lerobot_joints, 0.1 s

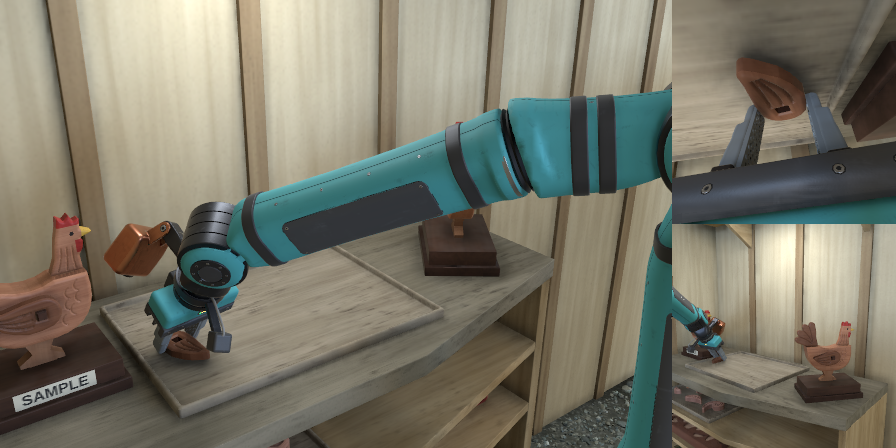R joints -58 -4 117 -27 39 47, 457 507 28, 50 26 -82, -47 88 0, 41. Camera -454 515 565, 89 -24 -38, -26 -96 -1
{"j1.pos": -57.7, "j2.pos": -3.8, "j3.pos": 116.8, "j4.pos": -27.0, "j5.pos": 39.1, "j6.pos": 46.6, "grip.pos": 38}

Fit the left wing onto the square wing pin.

{"j1.pos": -57.7, "j2.pos": -4.3, "j3.pos": 115.5, "j4.pos": -26.0, "j5.pos": 40.7, "j6.pos": 45.3, "grip.pos": 29}
